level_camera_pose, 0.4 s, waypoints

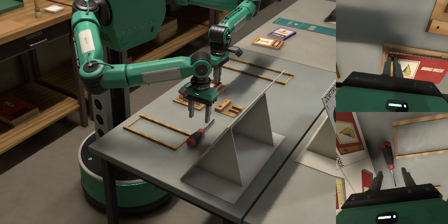R 111 813 1264, 1 100 2, -84 0 54, 54. L 213 851 1624, 1 100 0, -60 1 -80, 7. Base. Camera 897, 0 53 85, 100 0 0
R528703566501600502416500554054 L553713656501600500440501420007 B500500500

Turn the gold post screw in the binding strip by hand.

L553713656501600500400501498000
